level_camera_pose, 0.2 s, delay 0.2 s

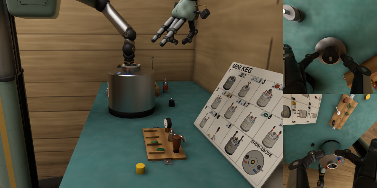R 136 47 808, -13 98 17, -81 -1 -58, 23, tips 0 -21 129, 23 102 129, 0 19 131, -23 103 129. L -72 340 1329, 0 100 0, 70 -1 72, 57, tips 0 38 145, 23 -101 131, 0 -37 146, -23 -100 132. Base. Camera 388, 0 28 96, 100 0 0
R534512452487598517419499442023t500500500i500500500m500500500r500500500 L482585582500600500570499572057t500500500i500500500m500500500r500500500 B500500500

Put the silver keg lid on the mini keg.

Rr500499501 L482585582501600500570499572048t500495500i500497497m500505500r500496496
